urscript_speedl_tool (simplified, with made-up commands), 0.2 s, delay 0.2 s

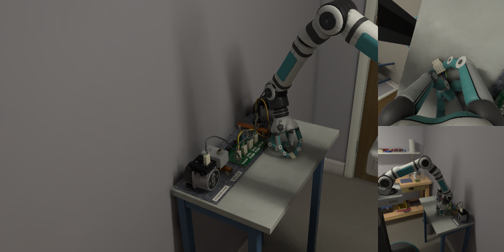R 311 997 1374, 16 88 -45, -31 48 82, 39, tips 0 28 99, 17 -3 144, 16 22 108, -16 22 108, -17 -3 144. Base. Camera 1010, -5 52 85, 100 9 0

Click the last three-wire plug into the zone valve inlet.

speedl(in_tool([0.012, -0.036, -0.035, -0.12, 0.06, 0.07]), a=5)
rq_move(192)
set_thumb([0.000, 0.000, 0.000])
set_index([0.000, 0.000, 0.000])
set_middle([0.000, 0.000, 0.000])
set_ring([0.000, 0.000, 0.000])
set_little([0.000, 0.000, 0.000])
set_base([0.000, 0.000, 0.00])
